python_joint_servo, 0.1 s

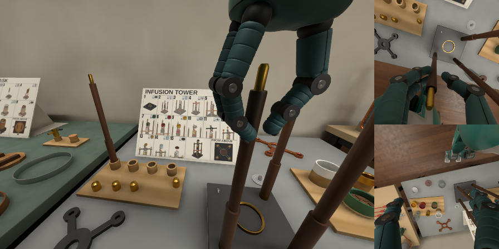R joints 20 124 20 127 -45 92 137, 250 -303 1164, 0 0 -100, 0 100 0, 126, tips 0 -75 146, 12 74 147, -12 74 147. L joints 110 37 -80 110 -76 82 26, 342 -17 1022, 0 0 -100, 36 -93 0, 18, tips 0 18 146, 12 -17 147, -12 -17 147. Torso joints 482. Base. Head 15 23. Camera 198 25 1074, 89 24 -39, 27 -96 0
right.servo_j([0.356, 2.165, 0.342, 2.222, -0.777, 1.603, 2.385])
right.gripper.move(0.126)
right.move_thumb(0.000, -0.075, 0.146)
right.move_index(0.012, 0.074, 0.147)
right.move_middle(-0.012, 0.074, 0.147)
left.servo_j([1.918, 0.647, -1.390, 1.918, -1.324, 1.438, 0.457])
left.gripper.move(0.018)
left.move_thumb(0.000, 0.018, 0.146)
left.move_index(0.012, -0.017, 0.147)
left.move_middle(-0.012, -0.017, 0.147)
torso.move(0.482)
base.move(0.000, 0.000, 0.000)
head.move(0.269, 0.401)

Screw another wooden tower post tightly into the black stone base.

right.servo_j([0.356, 2.164, 0.341, 2.222, -0.778, 1.603, 2.385])
left.servo_j([1.947, 0.651, -1.425, 1.914, -1.304, 1.410, 0.921])
left.gripper.move(0.017)
left.move_thumb(0.000, 0.018, 0.145)
left.move_middle(-0.012, -0.016, 0.147)
head.move(0.268, 0.401)
